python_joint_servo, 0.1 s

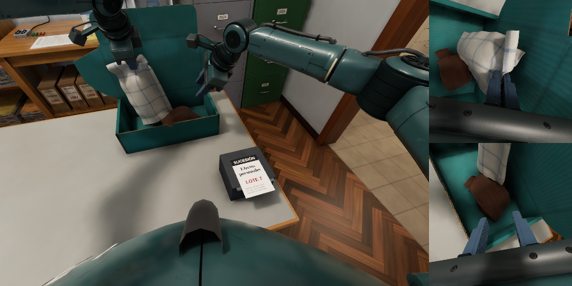R joints 87 18 -85 69 88 -57 -45, 623 15 166, 33 48 -81, 93 -1 37, 40. L joints 113 27 -117 71 91 -65 -32, 660 211 229, 46 11 -88, 85 21 48, 3. Torso joints 385. Base. Head -3 49. Camera 107 -4 490, 66 -3 -75, -5 -100 0
right.servo_j([1.511, 0.313, -1.481, 1.211, 1.539, -1.000, -0.779])
right.gripper.move(0.040)
left.servo_j([1.977, 0.474, -2.047, 1.240, 1.588, -1.141, -0.564])
left.gripper.move(0.003)
torso.move(0.385)
base.move(0.000, 0.000, 0.000)
head.move(-0.050, 0.849)

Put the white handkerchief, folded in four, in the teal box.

left.servo_j([1.980, 0.499, -2.069, 1.286, 1.507, -1.080, -0.508])
left.gripper.move(0.004)
